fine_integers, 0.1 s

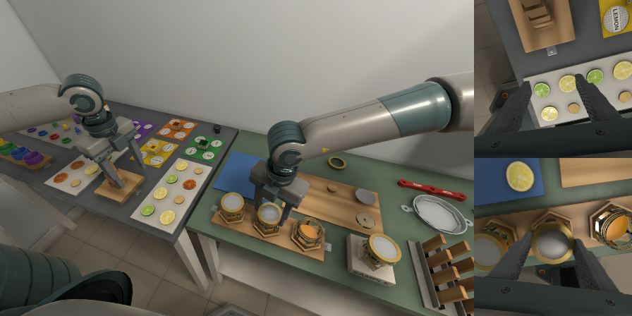R 421 35 86, 0 0 -100, -29 -96 0, 68. L 379 467 130, 0 0 -100, 99 -11 0, 74. Base. Head 20 45. Camera 130 31 585, 66 24 -71, 34 -94 0
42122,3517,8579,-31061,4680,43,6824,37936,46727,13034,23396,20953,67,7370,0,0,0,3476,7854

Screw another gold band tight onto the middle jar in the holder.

42167,3481,8399,-27976,14296,46,5913,37960,46716,13030,23399,20954,61,7370,0,-5,2,3466,7850
